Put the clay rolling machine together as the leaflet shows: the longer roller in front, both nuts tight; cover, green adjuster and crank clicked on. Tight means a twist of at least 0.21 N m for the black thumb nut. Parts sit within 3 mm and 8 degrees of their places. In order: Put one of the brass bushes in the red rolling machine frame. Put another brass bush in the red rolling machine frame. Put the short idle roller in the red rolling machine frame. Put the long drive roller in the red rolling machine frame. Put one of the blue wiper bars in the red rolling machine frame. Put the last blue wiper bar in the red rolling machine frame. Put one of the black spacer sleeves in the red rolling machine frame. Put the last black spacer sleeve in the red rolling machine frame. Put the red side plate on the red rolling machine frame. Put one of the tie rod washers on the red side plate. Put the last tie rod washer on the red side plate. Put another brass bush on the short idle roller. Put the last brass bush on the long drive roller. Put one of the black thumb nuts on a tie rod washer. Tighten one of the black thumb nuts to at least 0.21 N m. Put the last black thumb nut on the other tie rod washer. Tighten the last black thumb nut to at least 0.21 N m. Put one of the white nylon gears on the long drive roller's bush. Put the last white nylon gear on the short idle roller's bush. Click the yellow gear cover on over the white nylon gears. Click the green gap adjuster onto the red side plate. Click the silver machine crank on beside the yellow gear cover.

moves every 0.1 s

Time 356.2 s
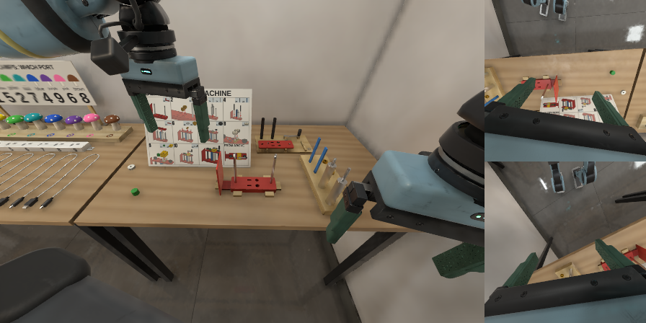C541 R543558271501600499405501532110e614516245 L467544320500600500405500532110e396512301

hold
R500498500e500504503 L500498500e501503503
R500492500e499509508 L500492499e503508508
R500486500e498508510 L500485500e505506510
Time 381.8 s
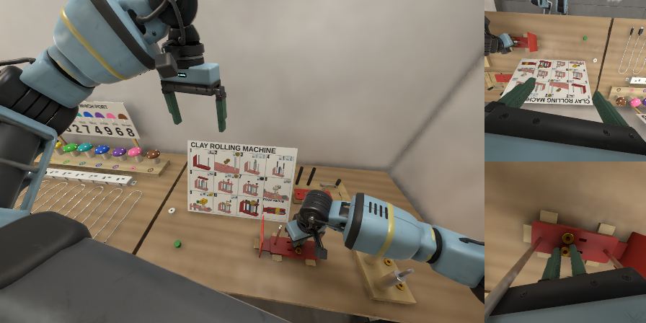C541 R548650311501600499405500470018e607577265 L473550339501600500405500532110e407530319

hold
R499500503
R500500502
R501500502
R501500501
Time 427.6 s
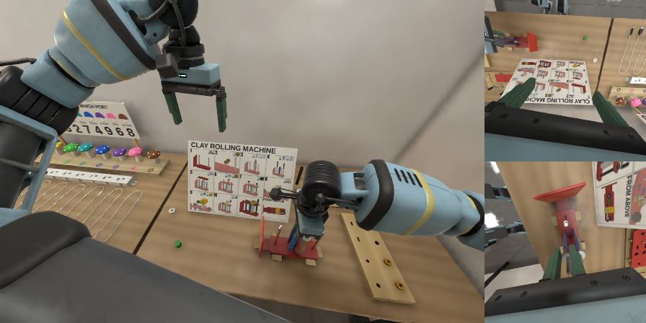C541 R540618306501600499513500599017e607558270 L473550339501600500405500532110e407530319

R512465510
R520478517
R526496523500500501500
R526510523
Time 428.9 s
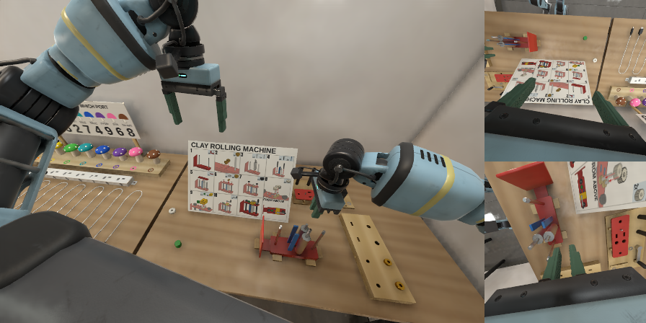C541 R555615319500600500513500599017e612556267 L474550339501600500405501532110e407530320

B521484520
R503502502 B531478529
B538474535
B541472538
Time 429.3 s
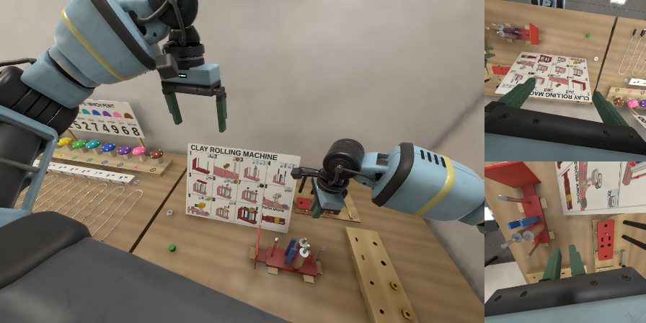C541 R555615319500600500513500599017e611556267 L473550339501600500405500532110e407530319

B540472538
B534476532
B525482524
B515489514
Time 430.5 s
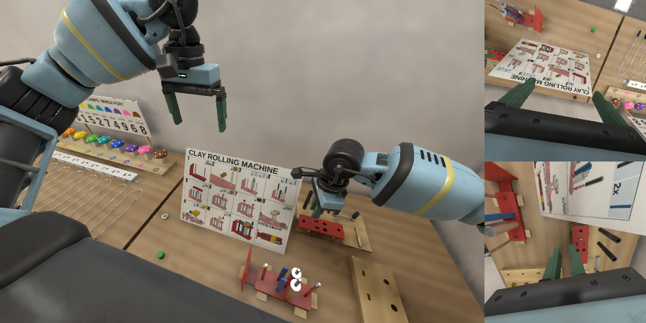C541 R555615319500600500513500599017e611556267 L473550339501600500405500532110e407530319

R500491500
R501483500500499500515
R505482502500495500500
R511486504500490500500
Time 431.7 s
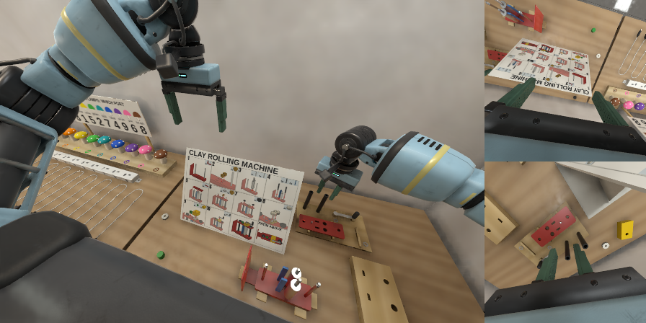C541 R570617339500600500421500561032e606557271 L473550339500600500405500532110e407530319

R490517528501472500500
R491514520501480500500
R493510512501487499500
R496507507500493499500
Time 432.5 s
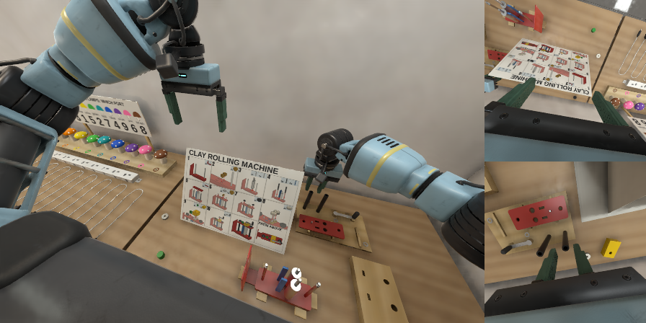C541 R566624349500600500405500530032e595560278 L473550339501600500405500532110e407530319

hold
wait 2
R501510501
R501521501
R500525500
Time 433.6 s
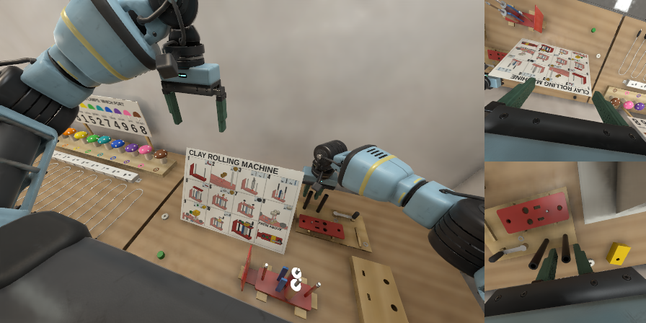C541 R567634349500600500405500530032e593565278 L473550339501600500405500532110e407530319

R501500500500500500475
hold
hold
hold
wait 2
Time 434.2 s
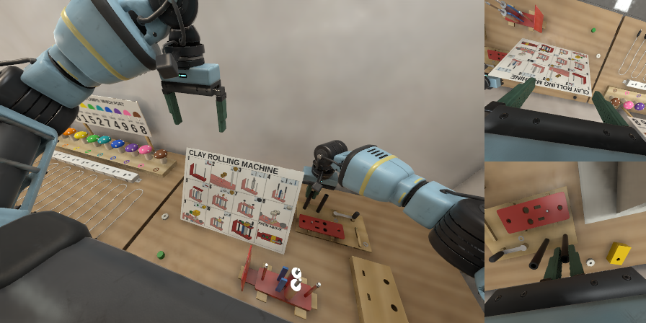C541 R567634349500600500405500530014e593565278 L473550339501600500405500532110e407530319

R500495500
R500486500
R500474500
R499465499
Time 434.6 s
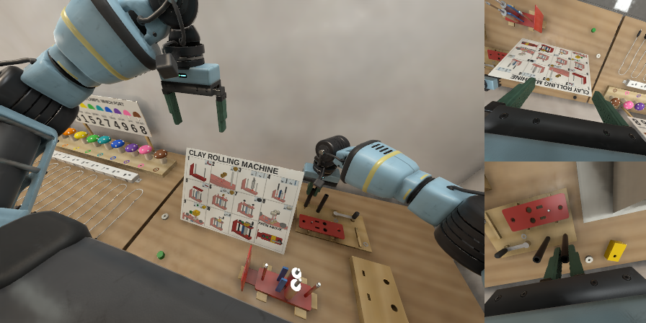C541 R567628349500600500405500530014e594562278 L473550339501600500405500532110e407530319

R498456493
R496452484
R492452473
R488458462
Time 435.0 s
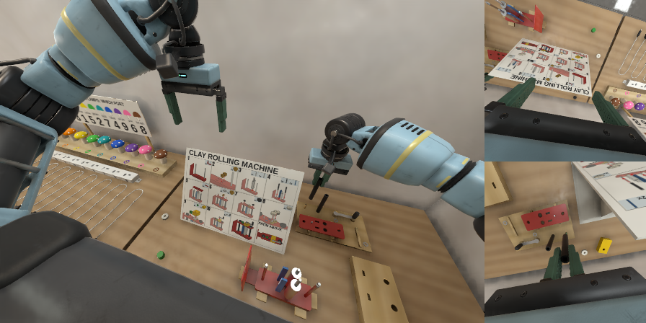C541 R565608342500600501405500530014e602552274 L473550339501600500405501532110e407530319

R484466455
R479474452e520484485
R474480450
R471486451499500500500
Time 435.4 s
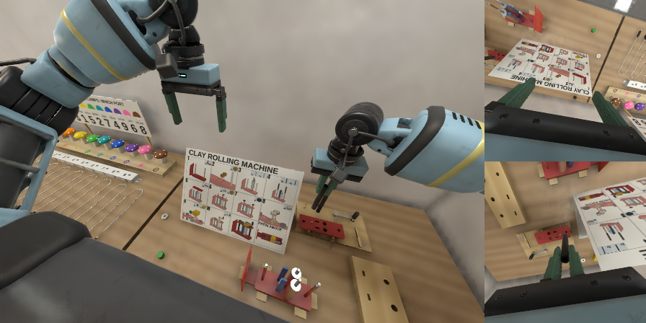C541 R556596322500600501405500530014e611545267 L473550339501600500405501532110e407530319

R467489452
R463493454
R458496457
R455499460
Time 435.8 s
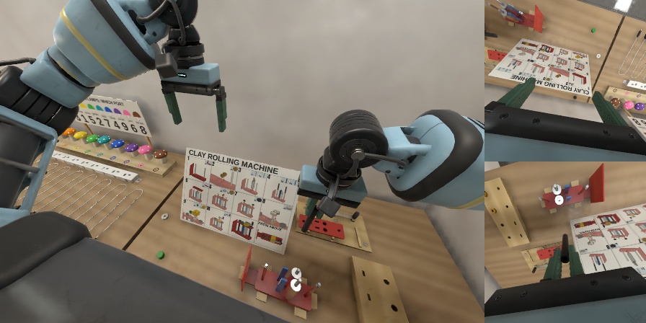C541 R540592302500600501405500530014e609543269 L473550339501600500405500532110e407530319

R454502464
R454504469e469496520
R459506475
R469507482
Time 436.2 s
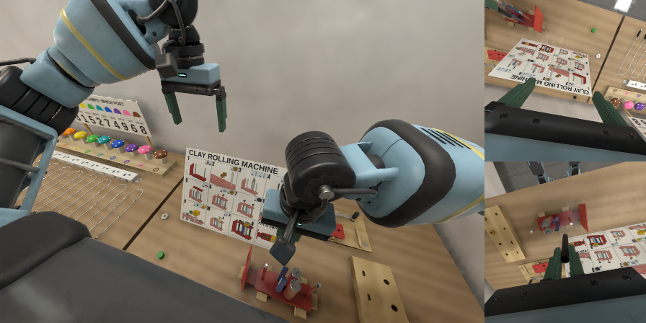C541 R521593288501600500405500530014e597542277 L473550339501600500405500532110e407530319

R480507489
R490507495
R496505498
R499502499500501500500
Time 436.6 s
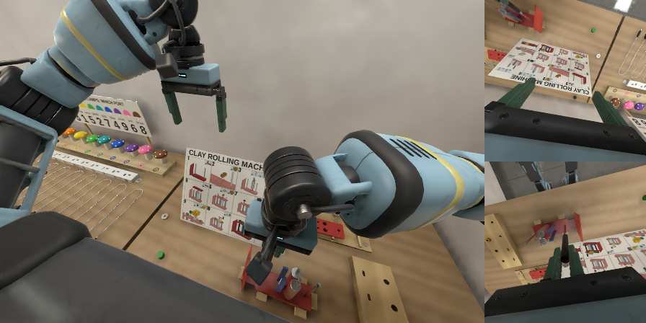C541 R515596285500600500405500530014e592543280 L473550339500600500405500532110e407530319

hold
hold
R500500501
hold
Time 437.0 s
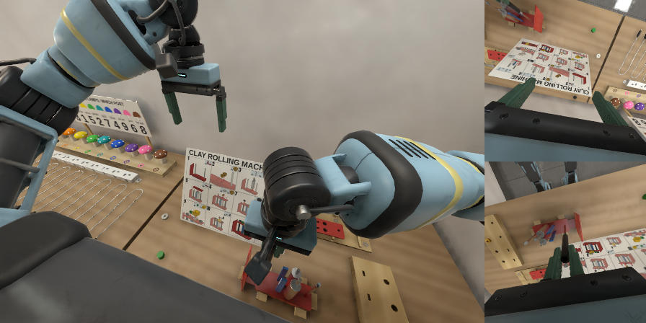C541 R515596285500600500405500531014e592543280 L473550339501600500405500532110e407530319

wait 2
R500501500
R500503500
R500504500
R500504500500500499500
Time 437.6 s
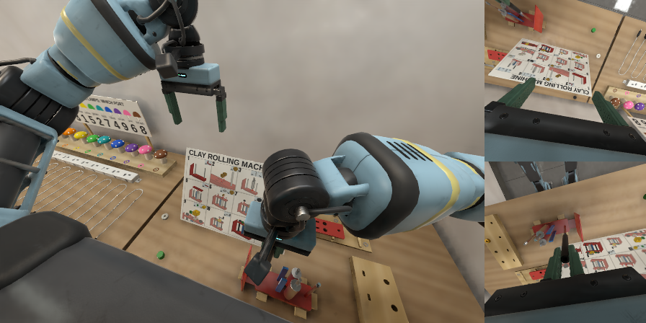C541 R515597285500600500405500531014e592544280 L473550339501600500405500532110e407530319

R500505500
R499505501
R499504500
R500504500
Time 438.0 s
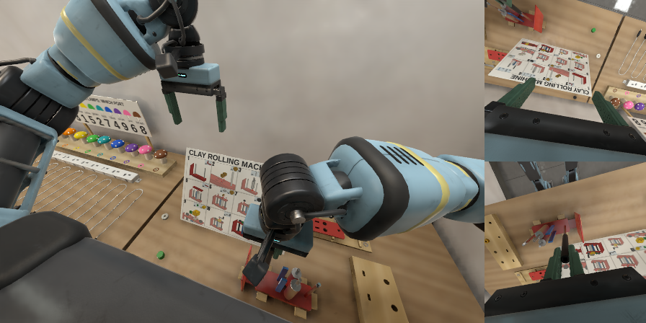C541 R515599285501600500405501531014e591545280 L473550339501600500405500532110e407530319

R500505500
R500505500
R500503500
hold
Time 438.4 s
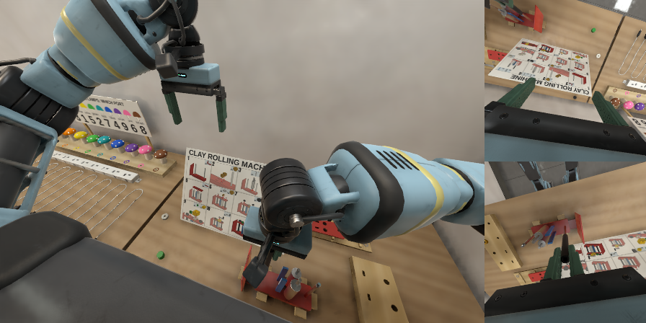C541 R515601285501600500405501531014e591546280 L473550339501600500405500532110e407530319

hold
R500510500
R500521500
R500527500
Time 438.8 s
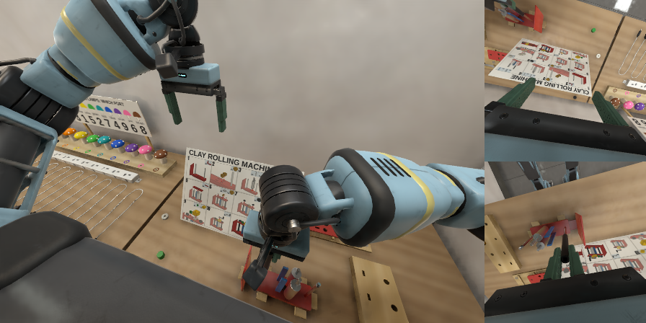C541 R515606285501600500405501531014e591549280 L473550339501600500405500532110e407530319

R501530500
R501531500
R501530500
R500531500
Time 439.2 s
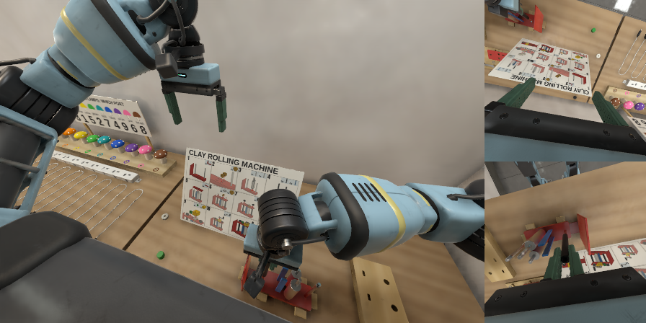C541 R515619285501600500405501531014e591557280 L473550339501600500405500532110e407530319

R500530501
R501526501
R501520500
R501512500
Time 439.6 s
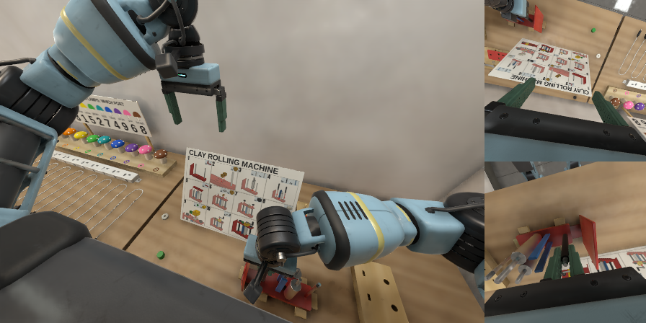C541 R515631285501600500405501531014e591563279 L473550339501600500405500532110e407530319

hold
hold
R501500501
R501500501500500500510
R501500501500500500509
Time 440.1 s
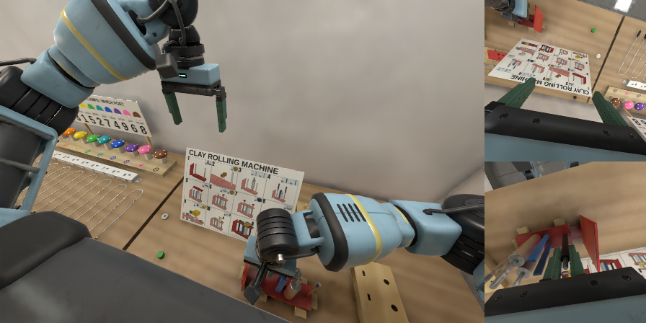C541 R515631285501600500405501531022e591564279 L473550339501600500405500532110e407530319

R500499500
hold
R499498500
R500490500
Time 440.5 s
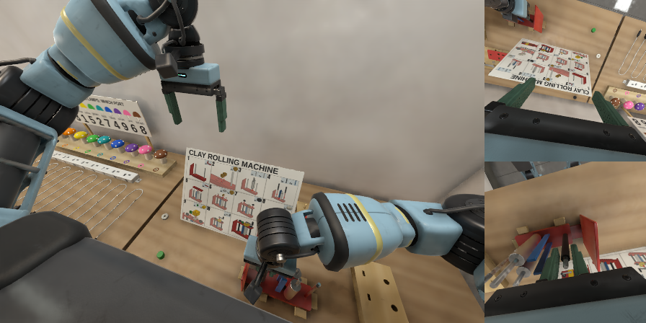C541 R515631285501600500405501531023e591564279 L473550339501600500405500532110e407530319

R500480500
R500471500
R501466499500500500509
R508470502e508479498
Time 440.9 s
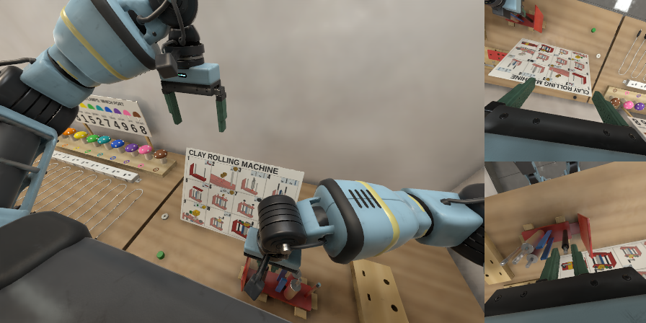C541 R515619285501600500405501531024e591557280 L473550339501600500405500532110e407530319

R517480506e516483493
R533488514
R546494520
R551498526
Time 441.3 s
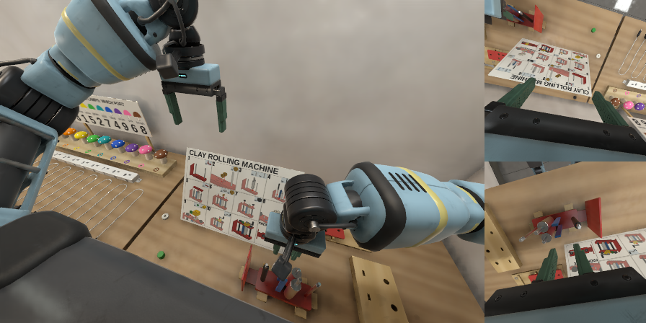C541 R529613290501600500405501531032e603552273 L474550339501600500405501532110e407530319

R553501531
R552503534500499500500
R549505537
R546506541
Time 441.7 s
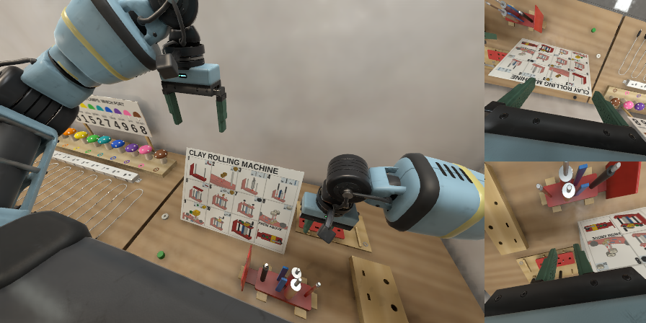C541 R551614305500600500405500530032e615552263 L473550339501600500405500532110e407530319

R543508543
R540509547
R536510549e490502510
R532511549e484502515
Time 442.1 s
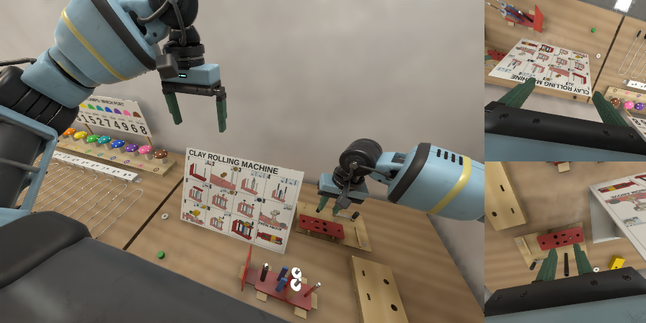C541 R570618325500600499405500530032e615554264 L473550339501600500405500532110e407530319

R527511547
R519510539501499500500
R512509529
R506508518
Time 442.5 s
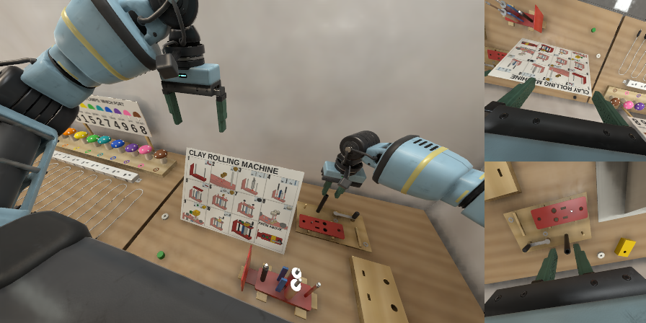C541 R579623342500600499404500529032e606556271 L473550339500600500405500532110e407530319

R502506510
R501503505
hold
hold
hold
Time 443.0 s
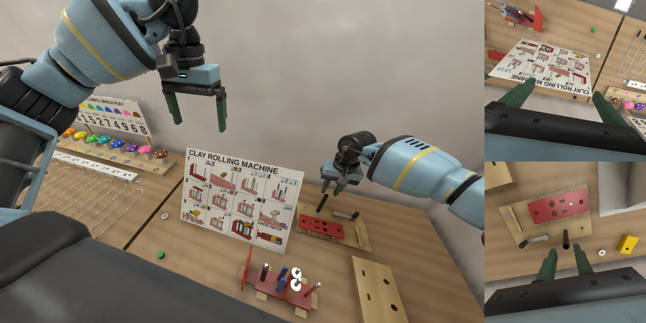C541 R580624345500600500404500529032e604557273 L473550339501600500405500532110e407530319

hold
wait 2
R499511499
R499522499
R499525499
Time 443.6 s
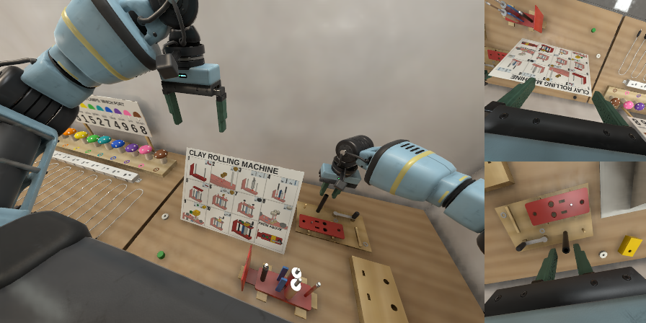C541 R580629345500600500404500529032e603560273 L474550339501600500405500532110e407530319

R500520500500501500500
R500513499
hold
hold
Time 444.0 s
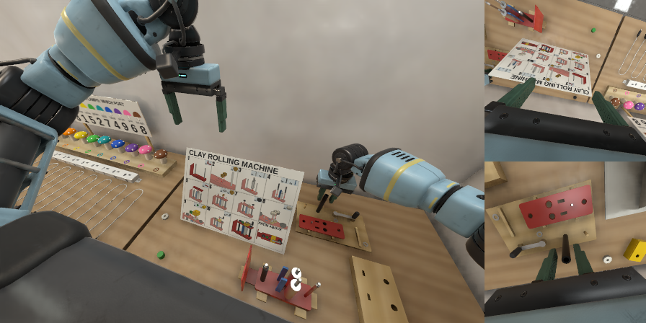C541 R580635345500600500405500530032e602563273 L473550339501600500405500532110e407530319

hold
R500500500500500500475
hold
hold
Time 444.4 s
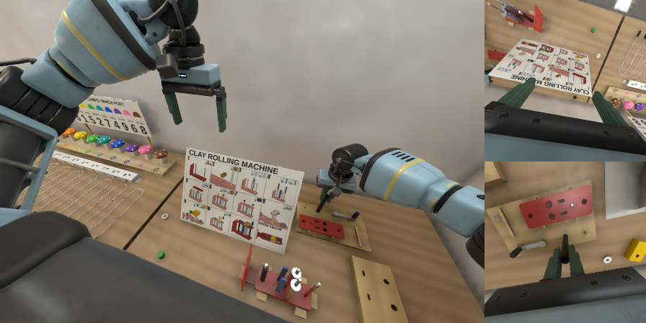C541 R580635345500600500405500530014e602563273 L473550339501600500405500532110e407530319

hold
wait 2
R500498500
R500491500
R500481500
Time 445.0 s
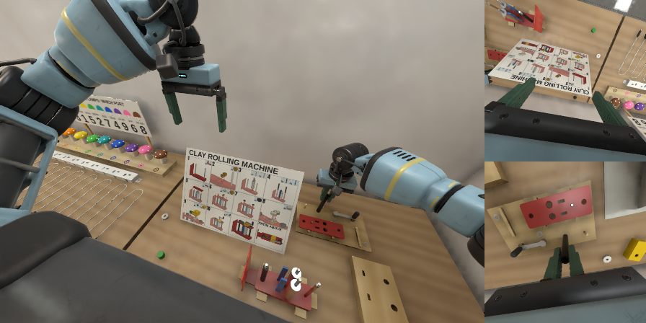C541 R580633345500600500405500530014e603562273 L473550339501600500405500532110e407530319

R499472499
R497467495
R491467483
R485468469
